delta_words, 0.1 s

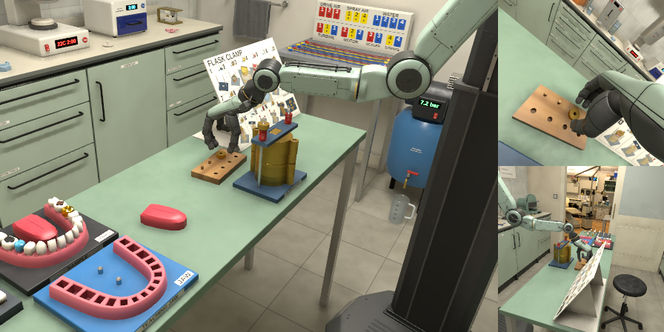R -45 579 1178, 0 100 0, -87 0 49, 39, tips 19 27 149, 30 85 150, 8 85 150, -13 48 80. Base. Camera 1489, 3 48 88, 100 -6 0

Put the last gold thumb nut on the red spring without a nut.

R down 15 open 1t500499500i500500500m500501500r500500500 B500500500
